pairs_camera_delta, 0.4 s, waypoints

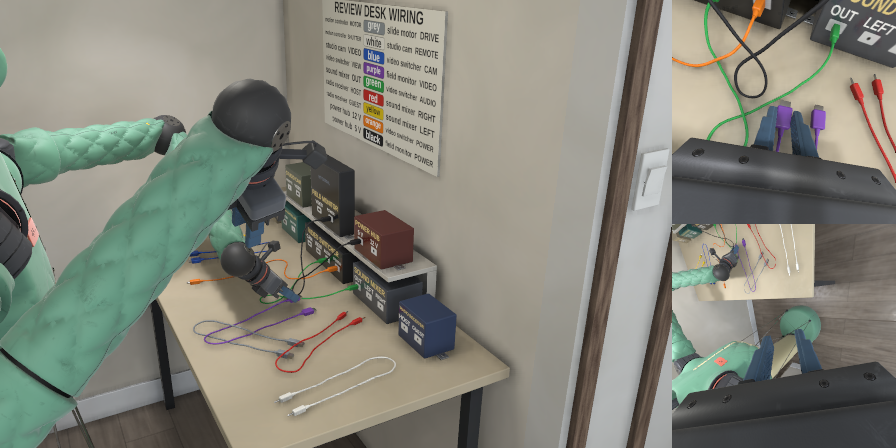R -124 5 882, -14 59 79, 52 73 -45, 30. L -121 195 1749, 61 50 61, 51 33 -79, 20. Base. Camera 890, -1 -92 -39

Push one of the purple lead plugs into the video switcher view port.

R: position x=-1 y=+0 z=-1 | L: position x=-23 y=-140 z=-38 rotation rx=+0.0 ry=+0.6 rz=+0.1 grip=-10 | base forward=+0 left=+0 turn_left=+0.0
